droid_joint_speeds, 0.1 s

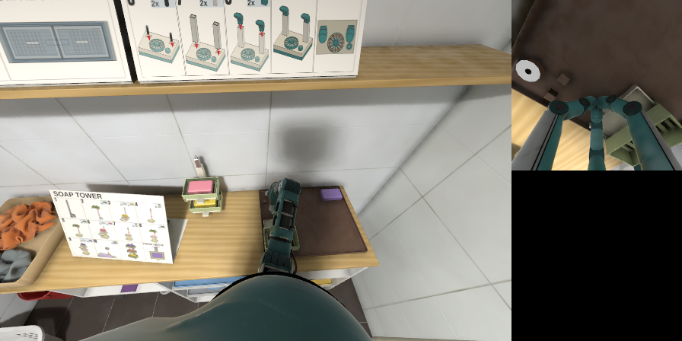R joints -1 22 83 19 -75 150, 543 45 839, -8 -1 -100, -85 -53 7, 2, tips 0 -10 152, 8 4 151, -8 5 151. Torso joints 710. Base. Head 16 49. Camera 105 21 1603, 63 18 -75, 27 -96 0

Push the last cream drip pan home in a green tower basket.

[-0.11, 0.01, -0.06, -0.41, 0.20, 0.60, 0.95, 0.000, 0.000, 0.000, 0.000, 0.000, 0.000, 0.000, 0.000, 0.000, 0.000, 0.000, 0.000, 0.00, 0.00, 0.00]
